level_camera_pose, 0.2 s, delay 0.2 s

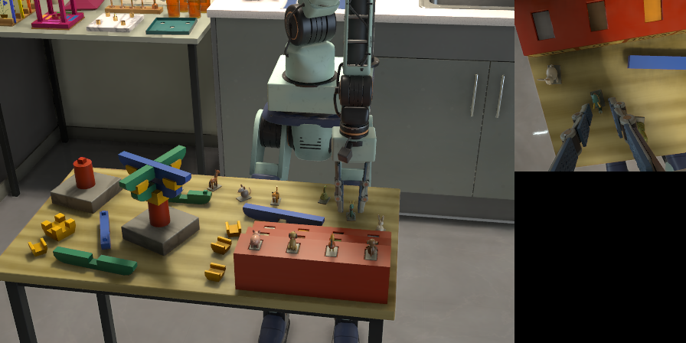R 191 892 1434, 0 100 0, -100 0 8, 34. Base. Camera 927, -1 49 87, 100 3 0
R548723609500600500400500508034 B500500500

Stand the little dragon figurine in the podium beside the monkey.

R548725608500600500400500508000
